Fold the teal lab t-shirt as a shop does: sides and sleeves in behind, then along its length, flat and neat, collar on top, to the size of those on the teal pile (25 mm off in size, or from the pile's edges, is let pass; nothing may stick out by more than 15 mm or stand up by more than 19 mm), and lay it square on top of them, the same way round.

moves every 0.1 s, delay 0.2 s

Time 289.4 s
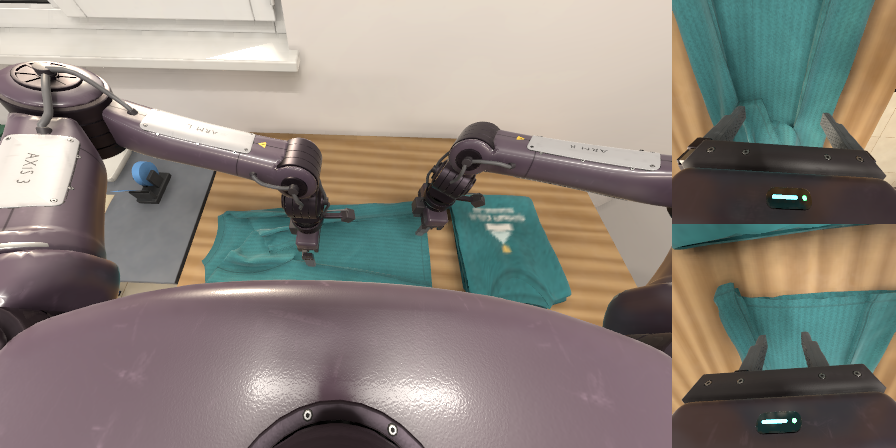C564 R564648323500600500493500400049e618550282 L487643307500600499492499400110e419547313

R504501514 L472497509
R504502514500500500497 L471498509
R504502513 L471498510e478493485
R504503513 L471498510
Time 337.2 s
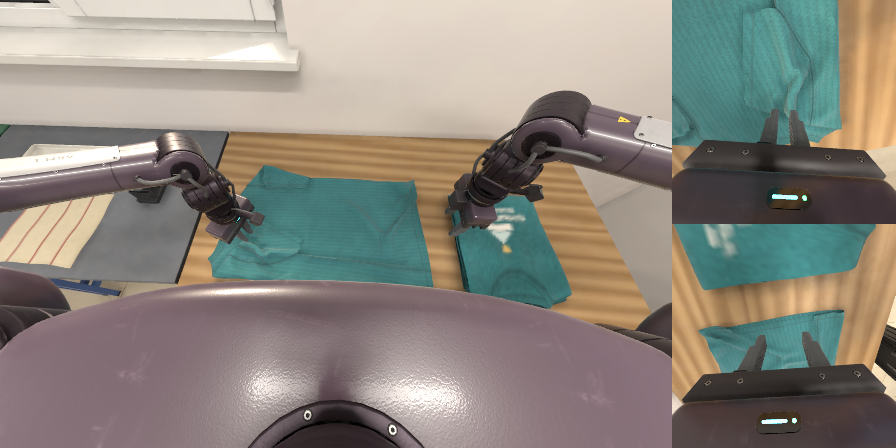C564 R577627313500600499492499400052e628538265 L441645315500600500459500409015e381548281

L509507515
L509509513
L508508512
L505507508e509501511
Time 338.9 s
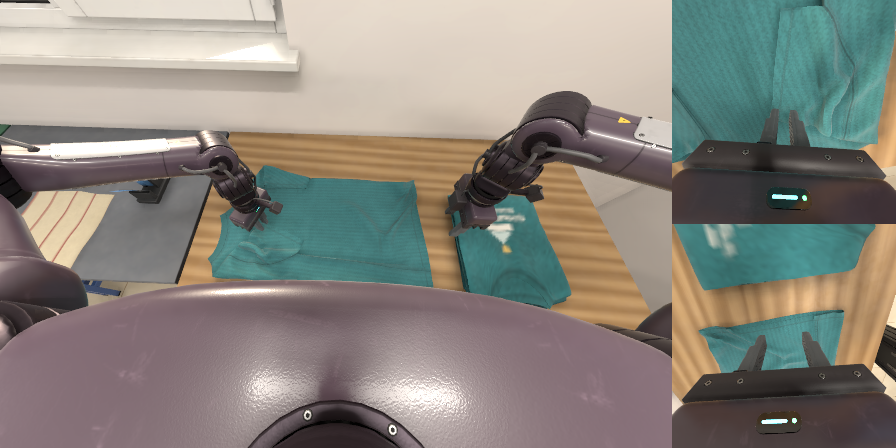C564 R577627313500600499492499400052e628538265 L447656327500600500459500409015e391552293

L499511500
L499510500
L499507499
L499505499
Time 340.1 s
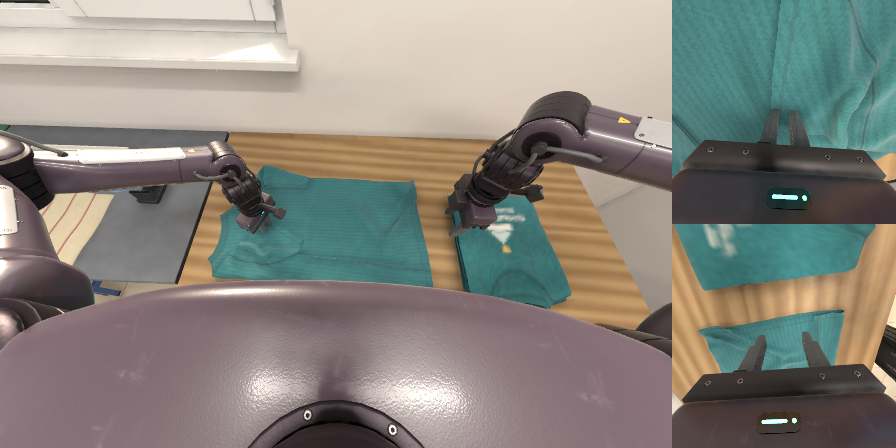C564 R577627313500600499492499400052e628538265 L448663329500600500454500411015e394555296

L503499504500505500500
L503499504500504500500
L503499503500504500500
L503499503500505500500
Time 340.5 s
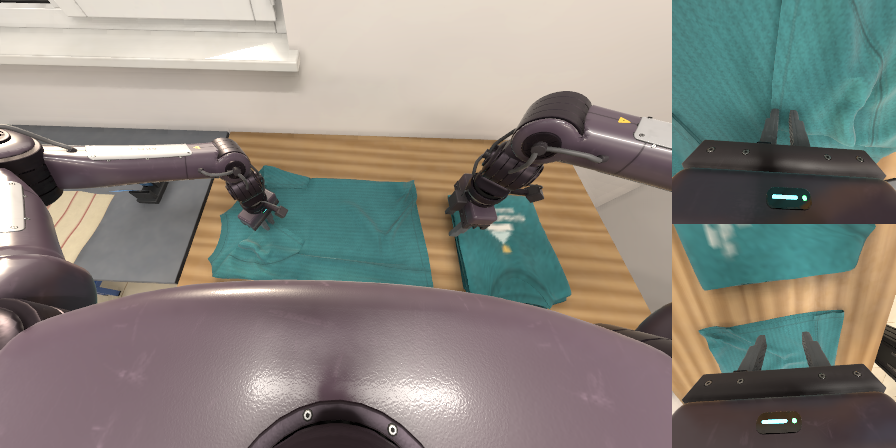C564 R577627313500600499492499400052e628538265 L449663331500600500448500415015e396555298

L503500504500504500500
L503500504500504500500
L502500502e504498504
L501499501501502499500e503497503
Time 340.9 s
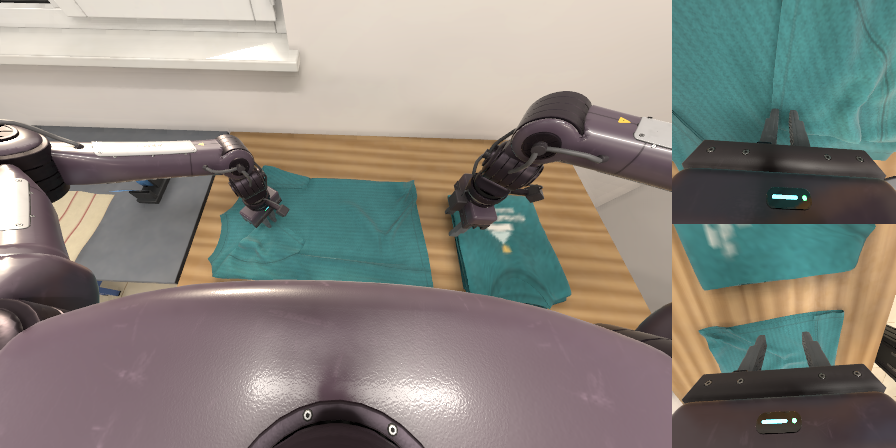C564 R577627313500600499492499400052e628538265 L451663333500600500442500418015e398555299

hold
L500499499500500500500
hold
hold
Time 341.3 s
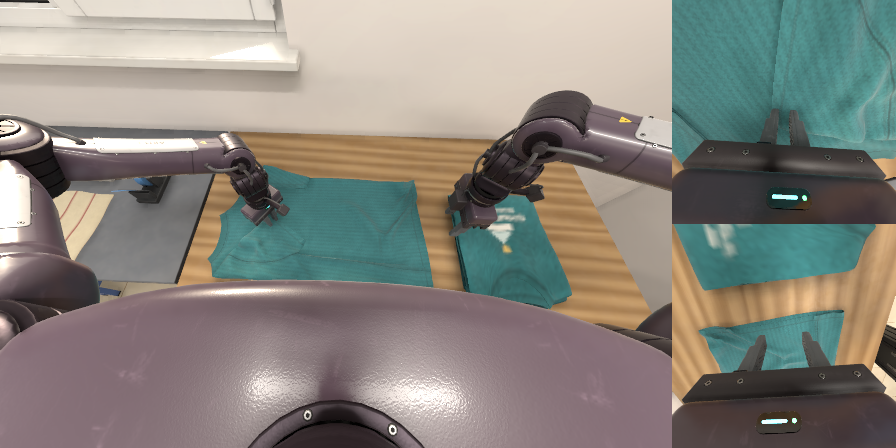C564 R577627313500600499492499400052e628538265 L452663334500600500439500420015e398554300

L500500500500501500500
L501500501
L502500502500501500500
L503500503500502500500
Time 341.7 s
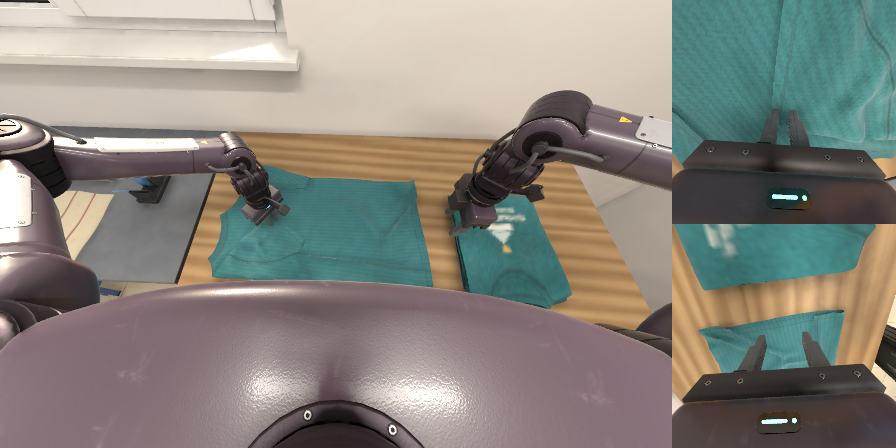C564 R577627313500600499492499400052e628538265 L452663334500600500439500421015e399554300

L503500503
L503499502501501500500
L502499502501502500500
L502500503500502500500
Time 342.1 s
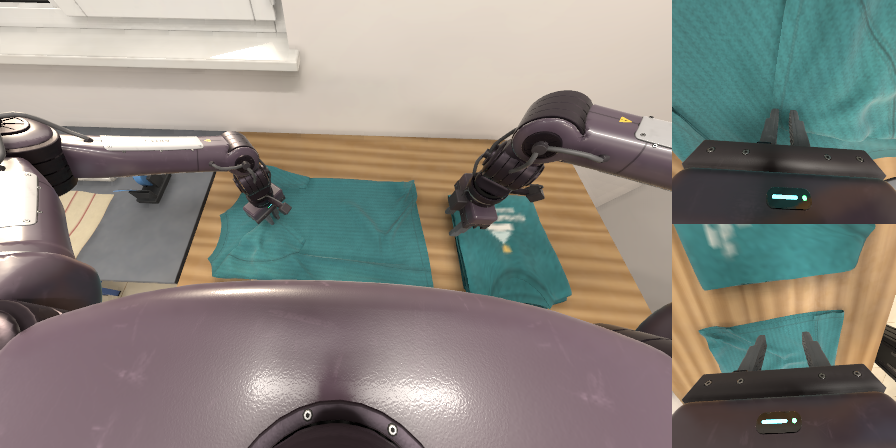C564 R577627313500600499492499400052e628538265 L453663336500600500438500422015e400554302

L502500502
L502500501500501500500
hold
hold
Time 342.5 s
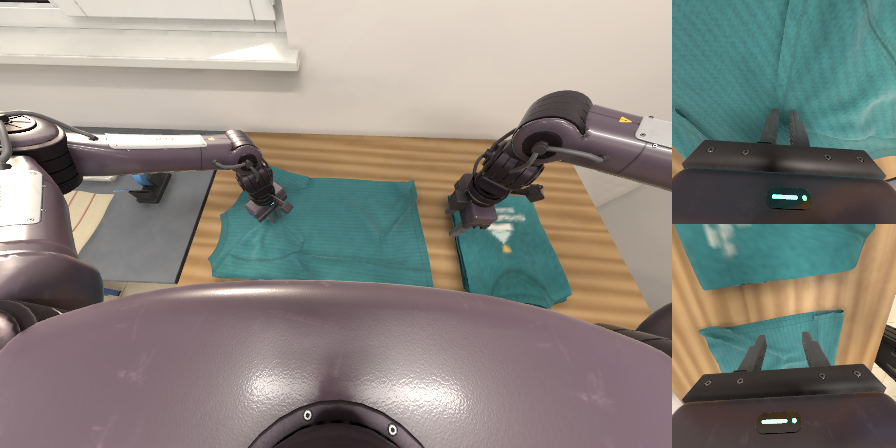C564 R577627313500600499492499400052e628538265 L454663337500600500436500423015e402554303

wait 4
L500501499
L500503499
L500504499
L500504499
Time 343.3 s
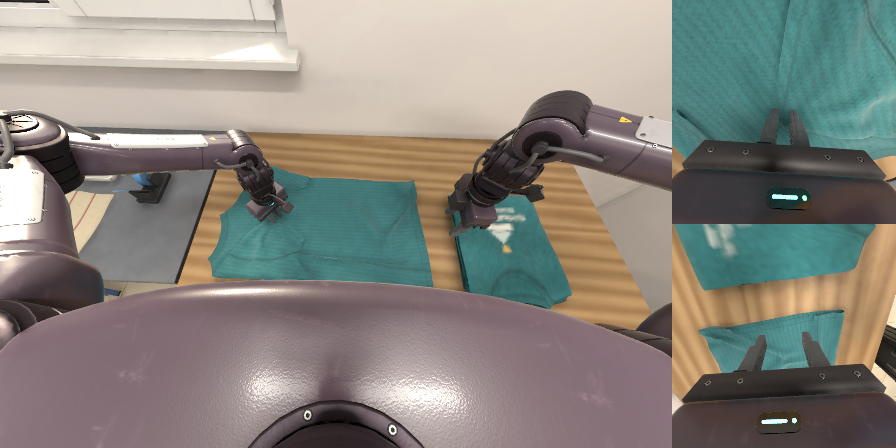C564 R577627313500600499492499400052e628538265 L454664337500600500435500424015e402554303

hold
hold
hold
hold
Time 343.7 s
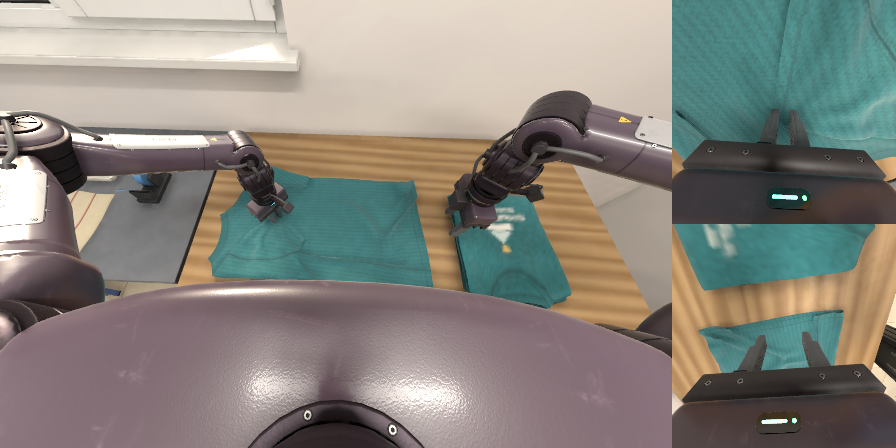C564 R577627313500600500492500400052e628538265 L454664337500600500435500424015e402555304

hold
R498500502
R497502505500499501507
R495504509
R493505512500500500515
R492507515
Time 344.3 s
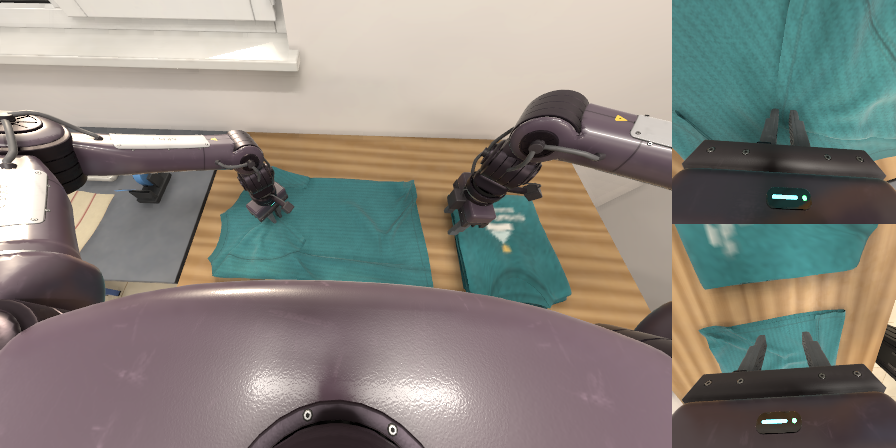C564 R576628314500600499493499400052e627538266 L454664337499600500435500424015e402555304

R491509516500499500524
R491510517
R492510516501499500509
R492511515501499500500
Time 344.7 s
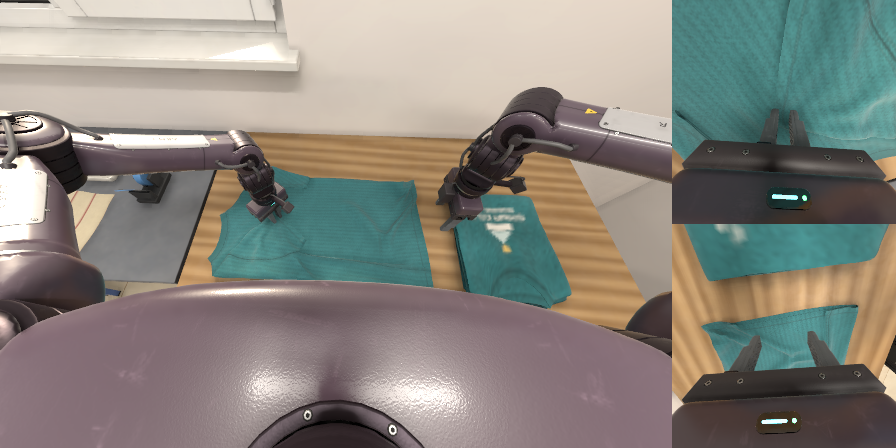C564 R573631321499600499494499400074e624538274 L454664337499600500435499424015e402555304

R492512514500499500509e487500518
R493513513500499500500 L500503499
R494513512501499500508
R494514510501499500500
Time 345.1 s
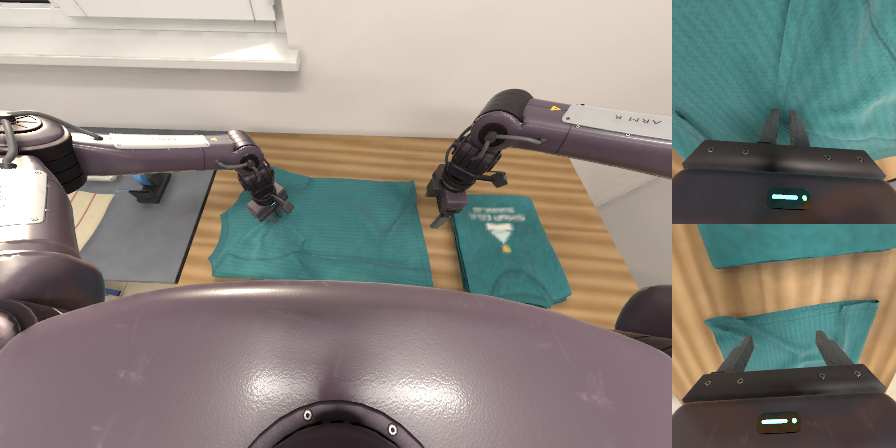C564 R570637328499600499495499400092e619539281 L454664337499600500435499424015e402555303

R495514509501499500509
R496514508500499500500
R496514507500499500500
R496516505
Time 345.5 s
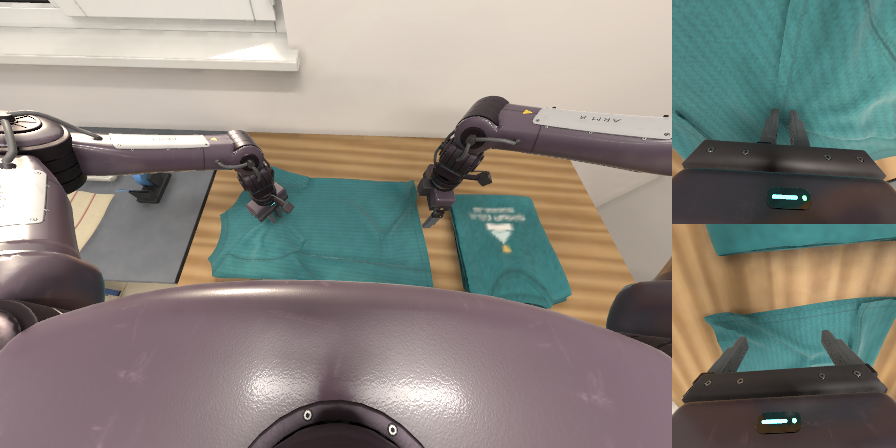C564 R567643333499600500497500400109e615541286 L454664337500600500435499424015e402554303

R497516504
R498517504
R498518503
R498519502
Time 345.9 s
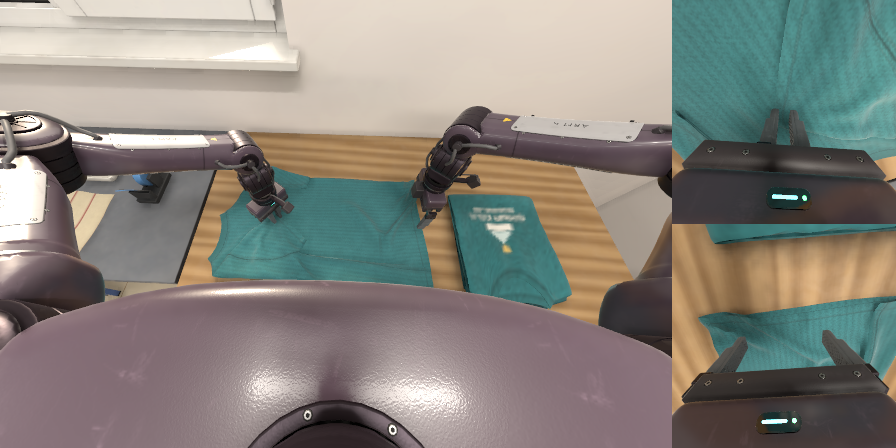C564 R566649335499600499498499400109e612545290 L454664337500600500435500424015e402554303

R499518502
R499516502
R499514500
R499511499e494503505
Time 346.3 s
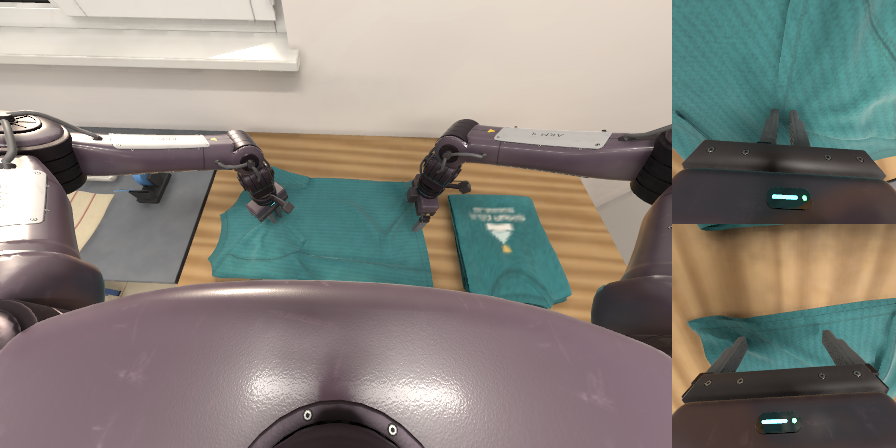C564 R565659337499600500498500400109e609549292 L454664337500600500435500424015e402554303

R500507499
R501502500
R502501500
R504500500
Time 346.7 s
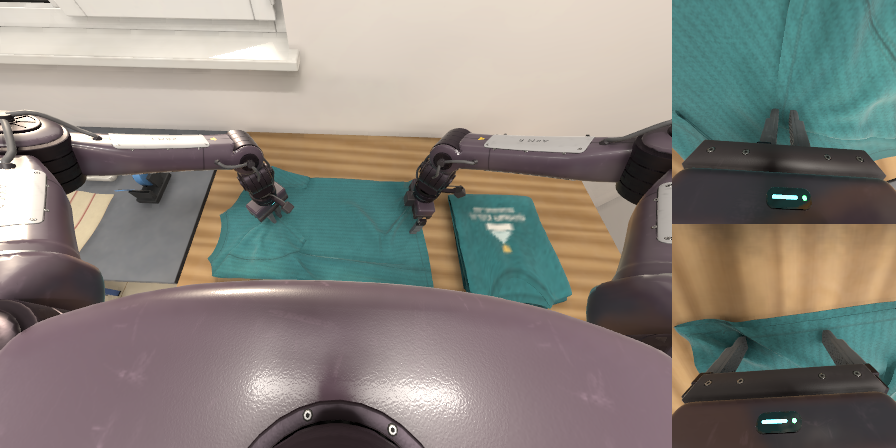C564 R565663338499600500498500400109e607551294 L454664337500600500435500424015e402554303

R505499499
R505499499
R505500500
R505500500
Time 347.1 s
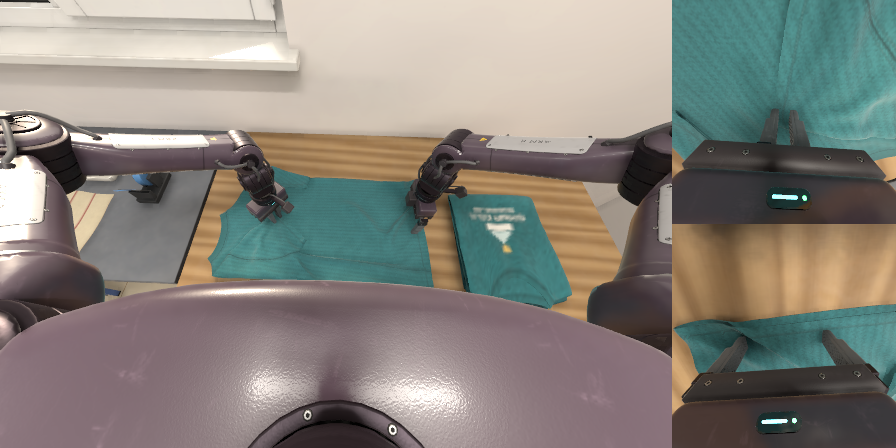C564 R567664338499600500498500400109e608551293 L454664337500600500435500424015e402554303

R505499499500501500500
R506499499
R506500500
R505500500
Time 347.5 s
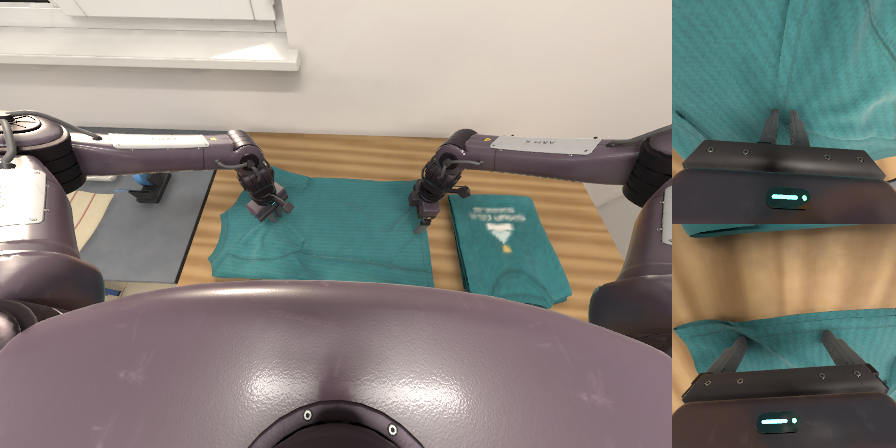C564 R569664338499600500497500400109e609551292 L454664337500600500435500424015e402554303

R504500500
R504499500
R503499499
hold
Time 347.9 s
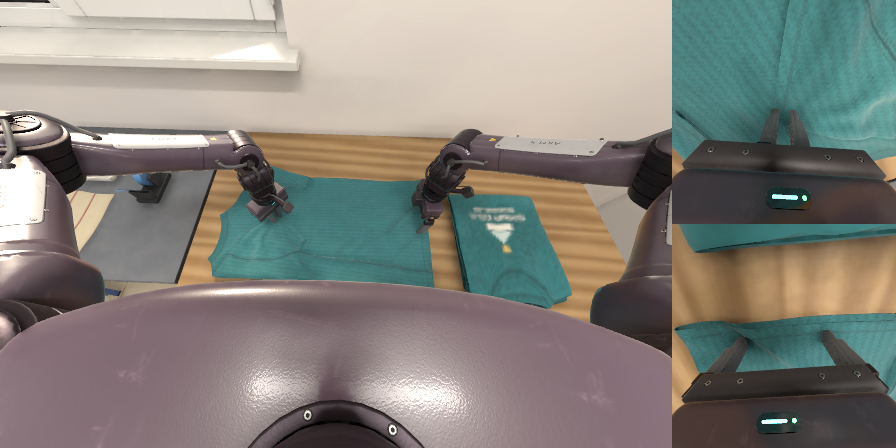C564 R571664338499600500497500400109e610551291 L454664337500600500435500424015e402554303

hold
R500500500
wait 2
R500497499 L500502499
R500493499 L500500499
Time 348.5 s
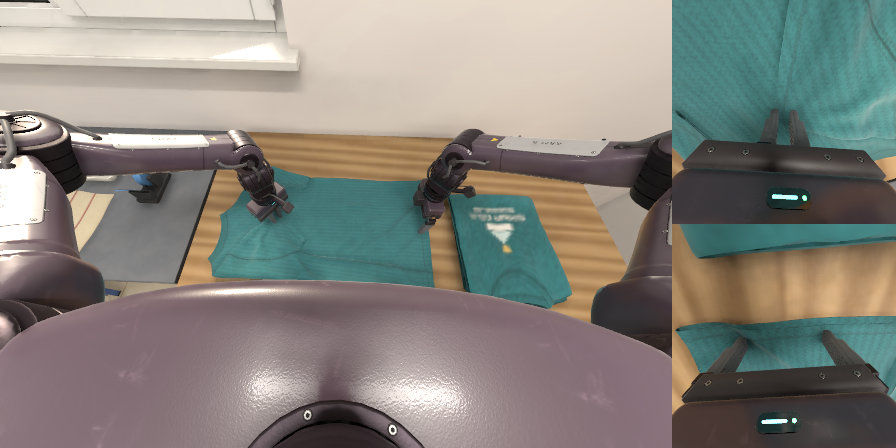C564 R572664338499600500497500400109e611551291 L454664337500600500435500424015e402554303

R500489500 L500497499
R499487499500501500496 L500493499
R499487498 L499490499
R499487496500500499486 L499488499
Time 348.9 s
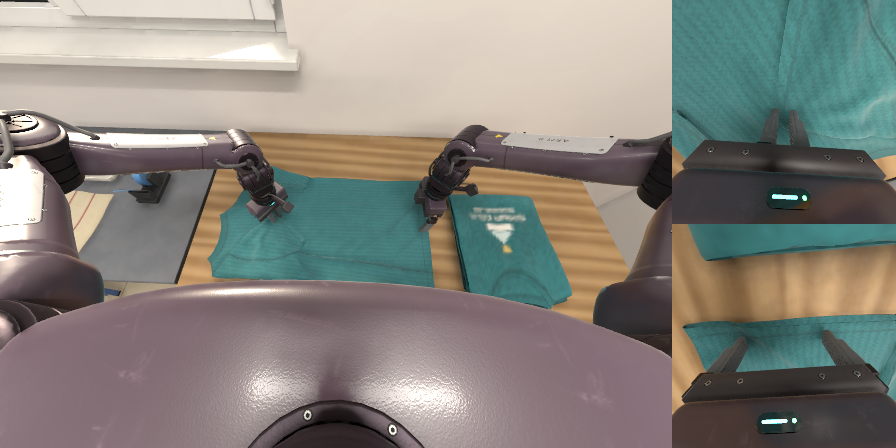C564 R572660338499600500496500400109e611549290 L454663337500600500435500424015e402554303

R499487491500501499500 L500488498
R498487487500501500483 L500488499500498500504
R497488482500501500500 L499487501500496500500
R496489477500501500490 L499486502500494500508
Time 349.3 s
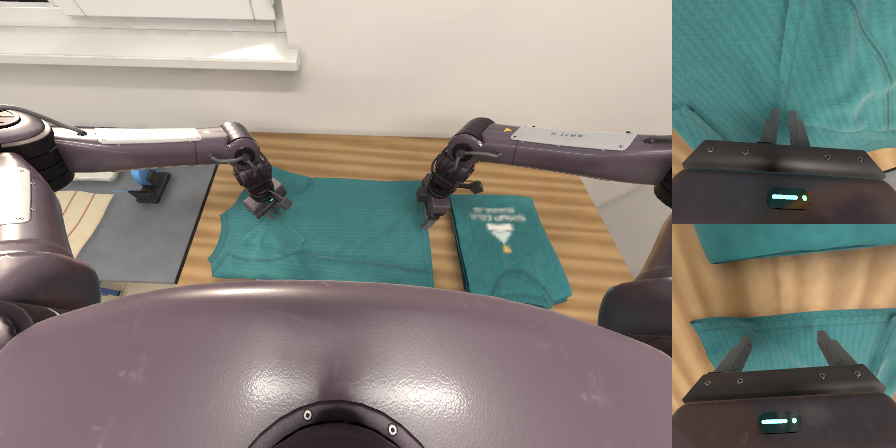C564 R572655335500600500495500400088e613547288 L454658337500600500436500424015e401552302

R496490473500501500500e508494489 L499487505500493500500
R496492472500501500491 L498487507500493500504
R496494472 L498487509500493500500
R495495471500501500491 L498487510500492500504
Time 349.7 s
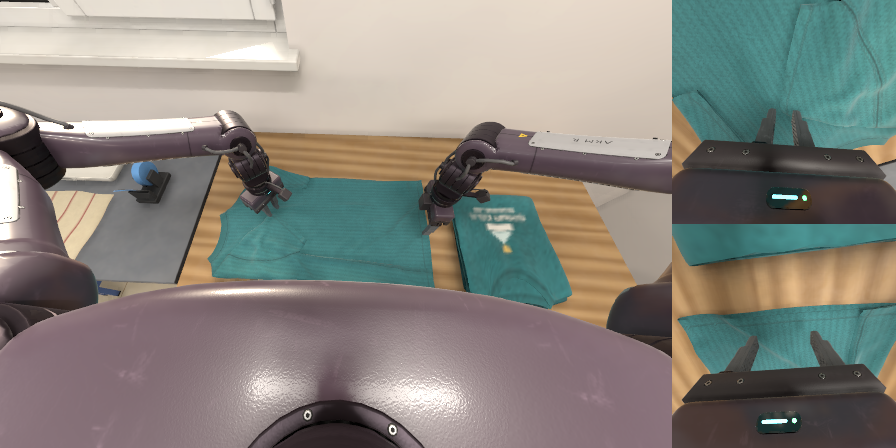C564 R570650325500600500494500400068e618545283 L454652339500600500443500418027e399550301

R495497473 L498488511500492500500
R496499474500501500493 L497489512500493500504
R496500474 L497490512501493500500
R496500474500500500493 L497491512501493500504
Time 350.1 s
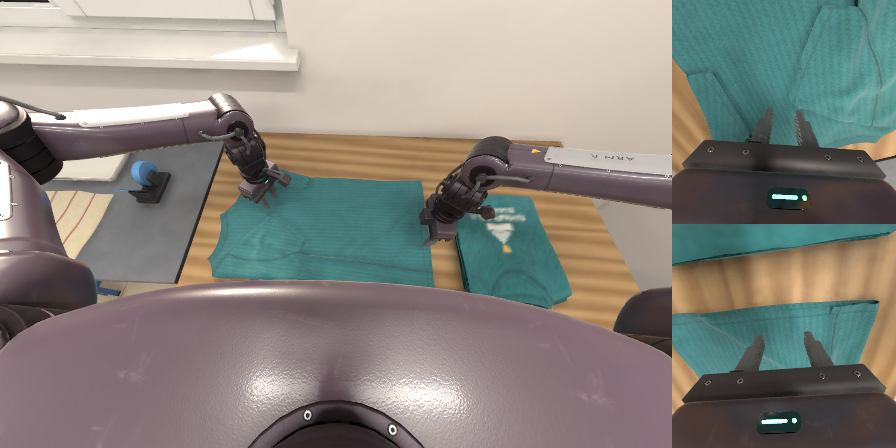C564 R568649313500600501492501400051e622545277 L453647344500600500453500412035e400548302

R496501473e503499494 L498493512500493500500
R496502472500500500492e503499496 L498495513500493500504
R495503473e504502496 L498498512500493500500e509498507
R495503472499500500493e503505495 L498499511500493500504
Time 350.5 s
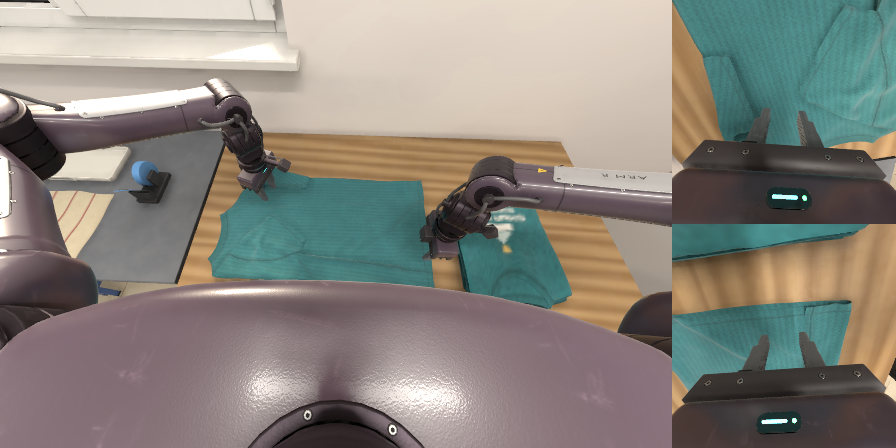C564 R566649302500600501492501400037e624545273 L452644350500600500463500407043e401547303

R496504473e503506495 L498499512500494500500
R496505475500500500493e503508494 L498500512500494500504
R496505478e502508495 L498499512501493500500
R497505481500500500495e501506497 L499499512501493500503
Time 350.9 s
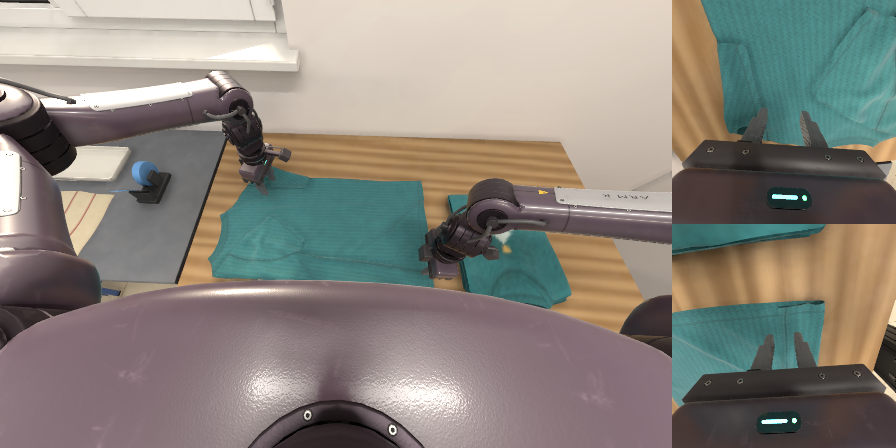C564 R564651290500600500492500400022e626547270 L451644356500600500473500404051e404547305

R497506484e500506499 L499501513500494500500
R497507488e499507500 L498500514500494500503
R498511492e498508502 L498501512500494500500
R499515494e497508503 L499501511500495500500
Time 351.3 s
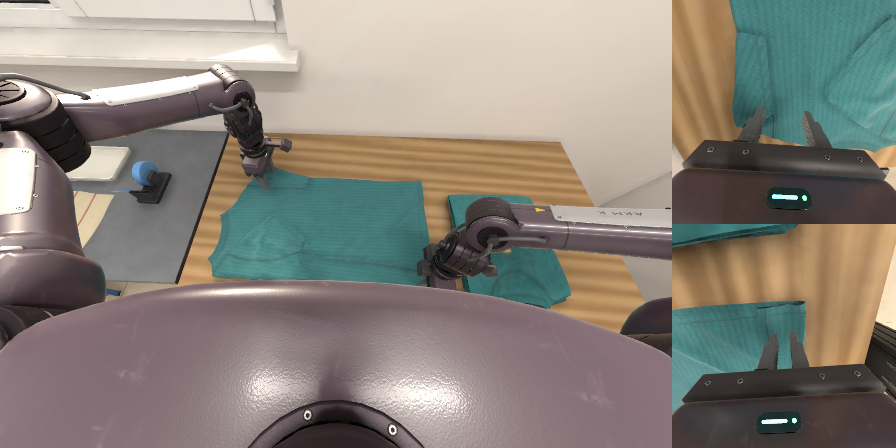C564 R562654283500600500492500400016e627550268 L451644362500600500482500402057e408547307

R499516495e498511501 L499501510500496500500
R499515496e497514499 L499501508501496500503
R499511498e498510500 L500500505501497500500
R500507499 L499499503500498500500
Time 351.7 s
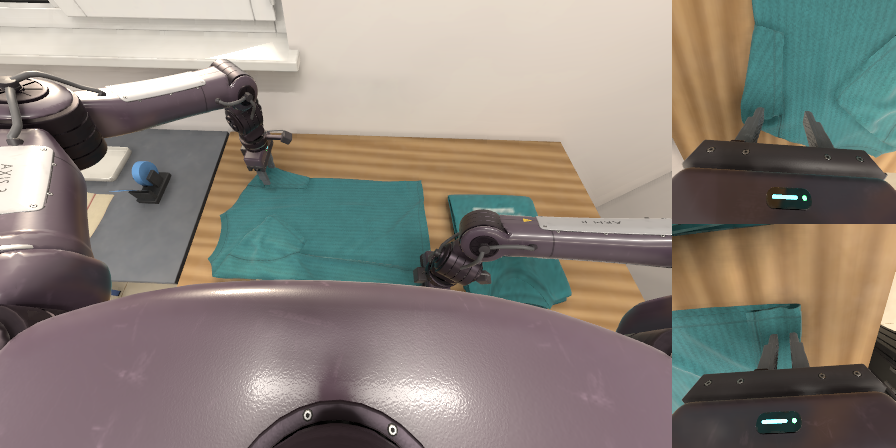C564 R562661281500600500492500400016e626554268 L450645367500600500490500400060e412548309

R500503500
R500501501500500500497
R500500503 L500500499
R500499505
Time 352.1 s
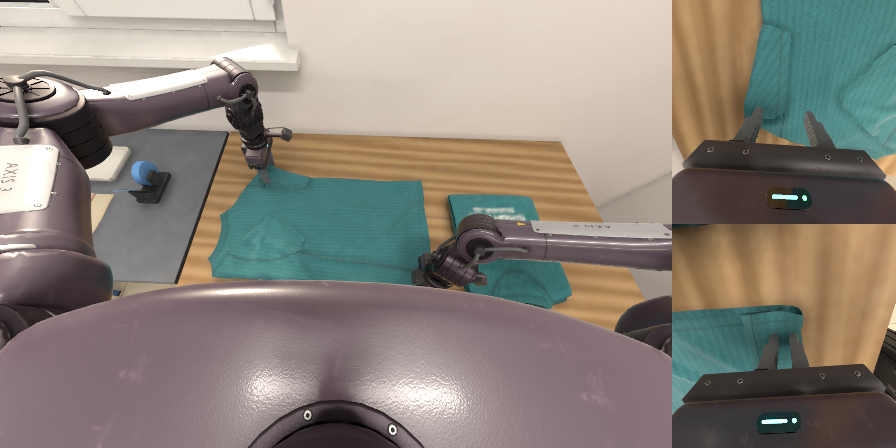C564 R562663281500600500492500400016e626557268 L450644368500600500493500400060e413549310

R500499506500500499496
R500500506500500500508
R500500506
R501500506
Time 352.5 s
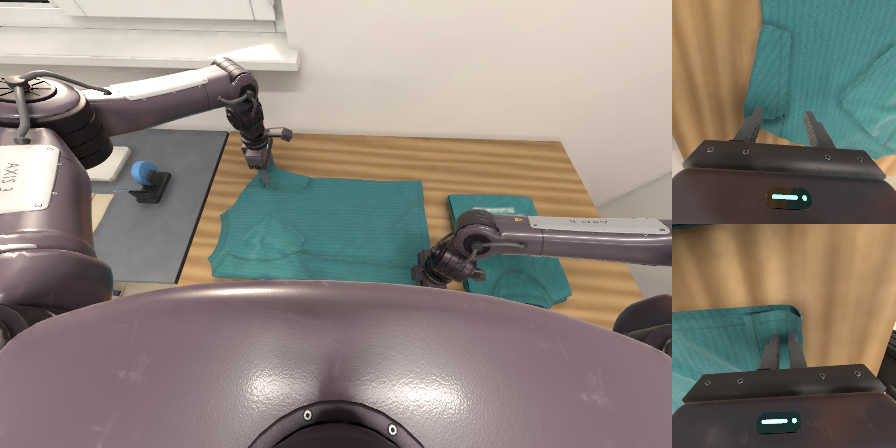C564 R562663283501600500492500400012e625557269 L450645369500600500493500400060e413549310

R501500506
R500500506
R500500506
R500499506
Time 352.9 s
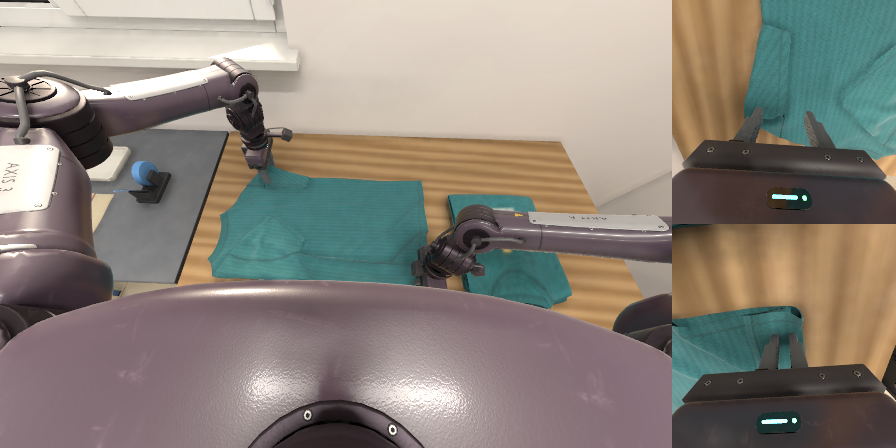C564 R562663286500600500492500400014e625557270 L450645369500600500493500400060e413549310

R500499505
R501500505
R501500504
R500499503
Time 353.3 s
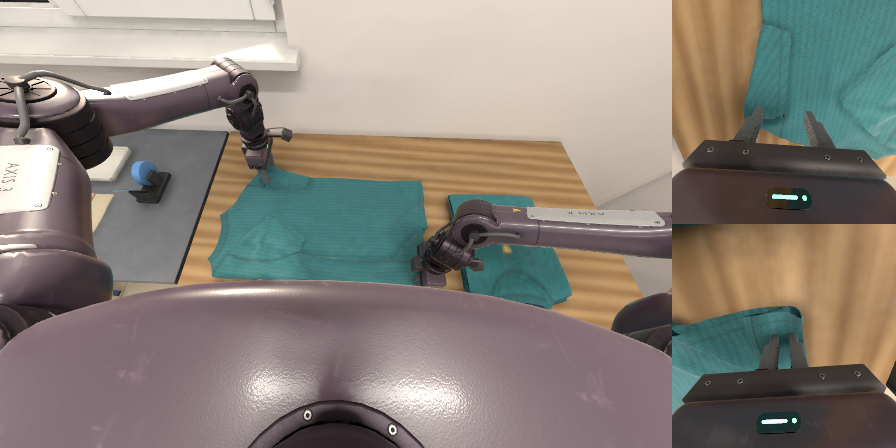C564 R562663289500600500492500400014e625556271 L450645369500600500493500400060e413549310

R499495501
R499490500
R500485499
R500482499500500499503
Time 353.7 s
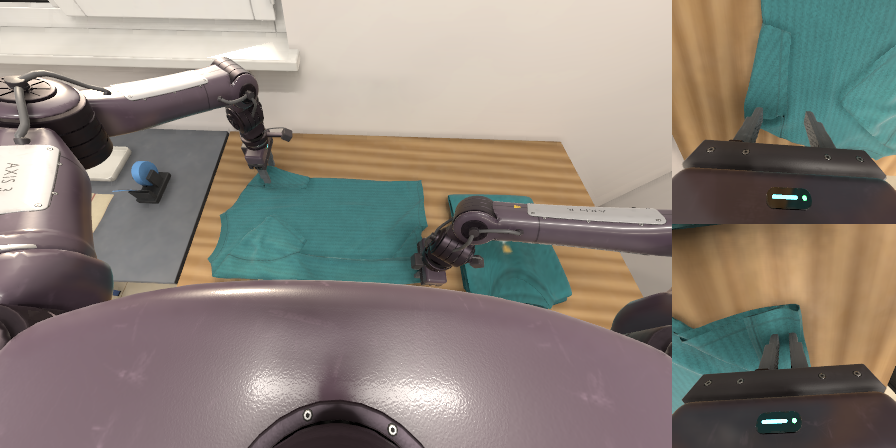C564 R562662290500600500492500400014e624556271 L450645369500600500493500400060e413549310

R500481501
R500482504500500500506
R502484508
R503485511500500500503
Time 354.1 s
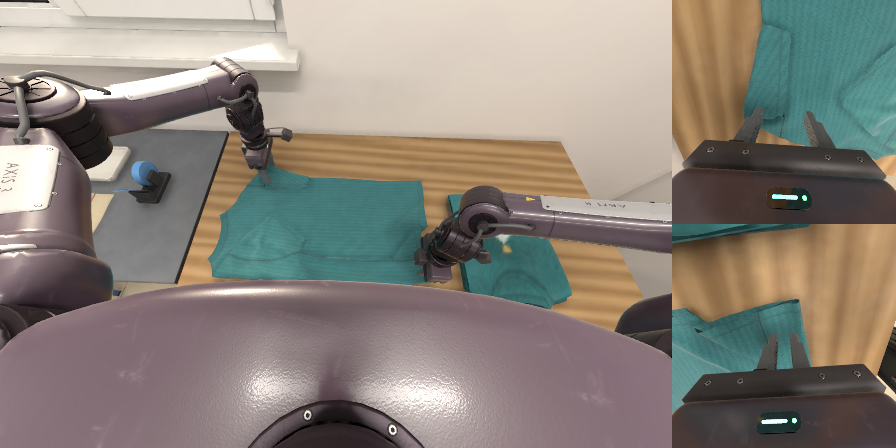C564 R563654291501600500492500400020e625553270 L450645369500600500493500400060e413549310

R504485514
R504486518500500500503
R506488521e497491506
R506489523500500500503
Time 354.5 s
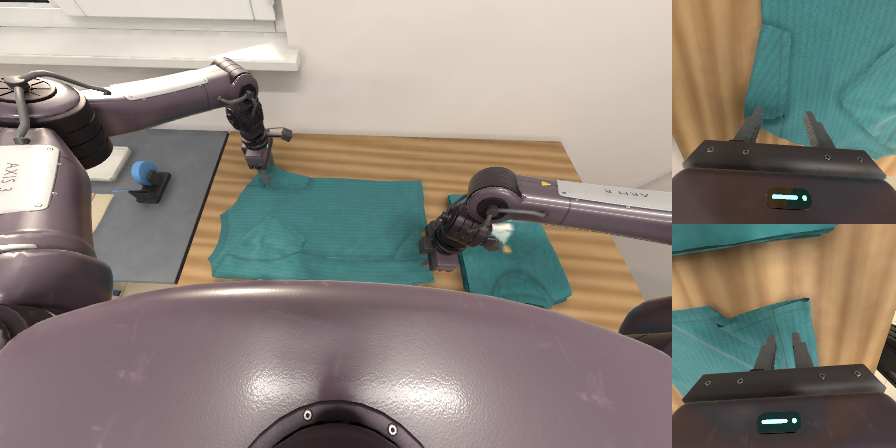C564 R564648297500600500492500400026e626550269 L450645369500600500493500400060e413549310

R507491525
R507493525
R506495521
R504497515
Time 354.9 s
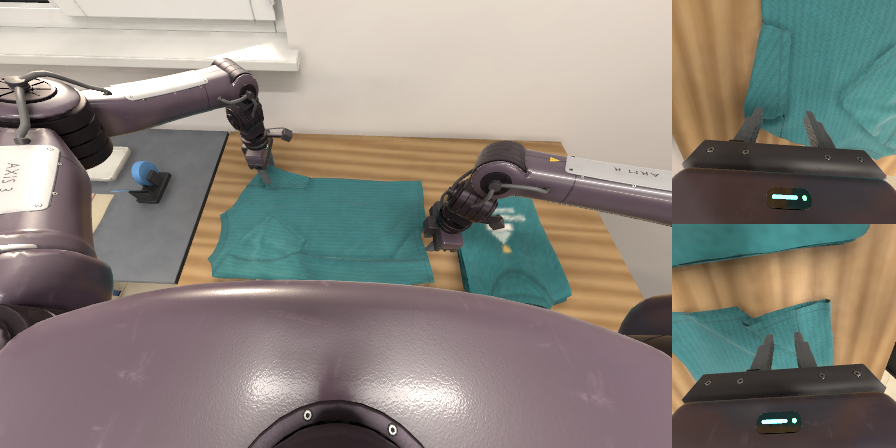C564 R567644308500600500492500400029e625547271 L450645369500600500493500400060e413549310

R502499508
hold
hold
hold
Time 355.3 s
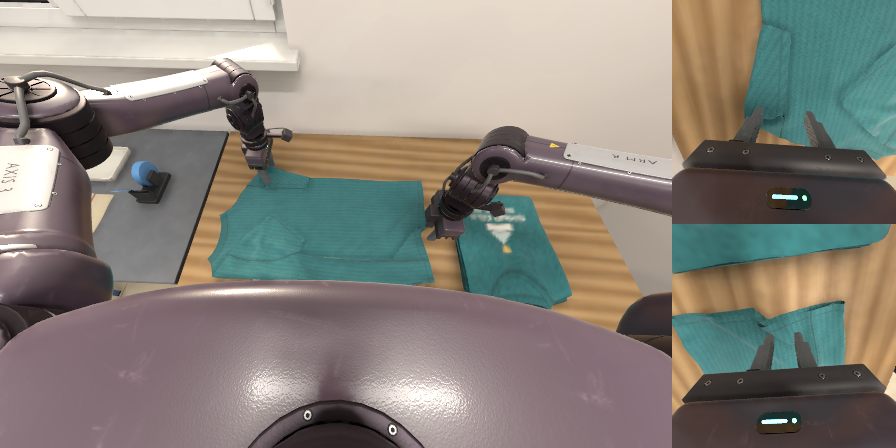C564 R569643313500600500492500400029e624547273 L450645368500600500493500400060e413549310

R499499495
R498500491500500500497
R497501487
R496503483
R496504481
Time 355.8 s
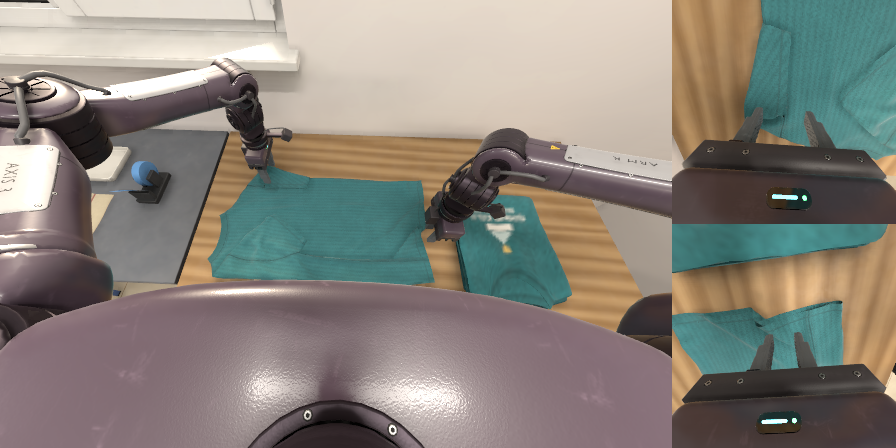C564 R569643312500600500492500400029e625547272 L450645368500600500493500400060e413549310

R495505480500500500496
R495507480
R496508482501500500497
R496509483e500501500
